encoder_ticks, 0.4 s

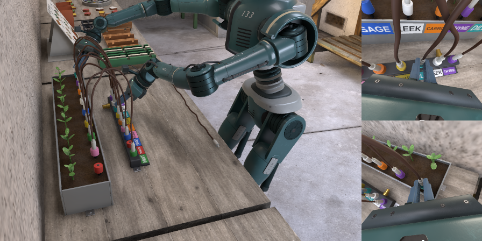R joints 84 48 -99 54 129 -41 -50, 678 -346 136, 58 43 -69, 59 -80 0, 11. L joints 73 4 -98 81 29 -61 77, 553 -102 67, 68 -24 -70, -33 -94 0, 10. Torso joints 421. Base. Camera 729 1196 744, -27 -82 -51, -95 31 0
3009,2596,916,2666,3517,1586,1484,11,2879,2093,932,2968,2382,1354,2921,10,421,0,0,2048

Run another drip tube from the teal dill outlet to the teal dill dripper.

3004,2592,928,2656,3514,1577,1482,0,2880,2091,936,2964,2389,1353,2914,0,419,0,0,2048
